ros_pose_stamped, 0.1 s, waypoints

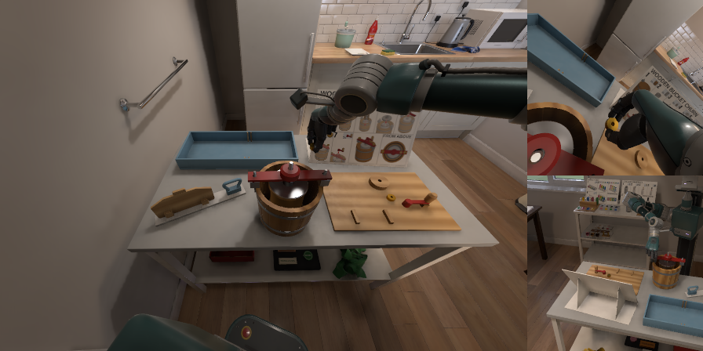R 566 26 234, 0 0 -100, 93 37 0, 20, tips 15 28 124, 24 63 126, 6 63 125, -10 42 57, -22 42 51. Base. Camera 129 25 541, 64 23 -73, 34 -94 0
pose: {position: {x: 0.5660, y: 0.0259, z: 0.2342}, orientation: {x: 0.562, y: 0.827, z: 0.001, w: 0.002}}
gripper: {position: 0.0196}
thumb: {thumb_x: 0.0153, thumb_y: 0.0285, thumb_z: 0.1244}
index: {index_x: 0.0238, index_y: 0.0628, index_z: 0.1257}
middle: {middle_x: 0.0059, middle_y: 0.0634, middle_z: 0.1254}
ring: {ring_x: -0.0097, ring_y: 0.0418, ring_z: 0.0566}
little: {little_x: -0.0217, little_y: 0.0415, little_z: 0.0512}
base: {forward: 0.0000, left: 0.0000, turn_left: 0.000}

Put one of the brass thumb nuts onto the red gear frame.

pose: {position: {x: 0.5337, y: 0.0567, z: 0.2642}, orientation: {x: 0.558, y: 0.830, z: 0.000, w: -0.001}}
gripper: {position: 0.0057}
thumb: {thumb_x: 0.0161, thumb_y: 0.0429, thumb_z: 0.1207}
index: {index_x: 0.0225, index_y: 0.0553, index_z: 0.1236}
middle: {middle_x: 0.0064, middle_y: 0.0558, middle_z: 0.1225}
ring: {ring_x: -0.0098, ring_y: 0.0420, ring_z: 0.0563}
little: {little_x: -0.0214, little_y: 0.0416, little_z: 0.0512}
base: {forward: 0.0001, left: -0.0004, turn_left: 0.000}
